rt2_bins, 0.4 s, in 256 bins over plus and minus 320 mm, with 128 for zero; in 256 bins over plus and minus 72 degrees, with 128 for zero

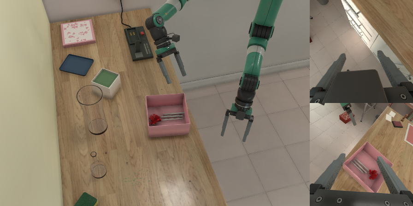R 207 -92 1127, 49 55 -67, 84 -50 20, 80. L 329 199 984, 48 0 -88, 0 -100 0, 80. Base. Camera 1088 91 2134, -57 -18 -80, -30 95 0

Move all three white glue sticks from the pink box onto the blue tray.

0 128 128 128 128 128 128 0 128 128 128 128 128 128 0 131 112 137
